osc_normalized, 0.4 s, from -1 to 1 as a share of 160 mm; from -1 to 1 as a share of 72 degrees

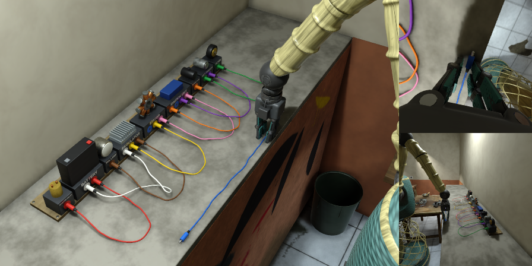R 515 -465 1038, 0 0 -100, -98 20 0, 21. Base. Camera 286 649 2053, 28 -68 -67, -92 -39 0

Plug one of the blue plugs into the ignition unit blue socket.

[-0.001, -0.004, -0.012, 0.000, 0.000, 0.000, 0.99, 0.000, 0.000, 0.000]
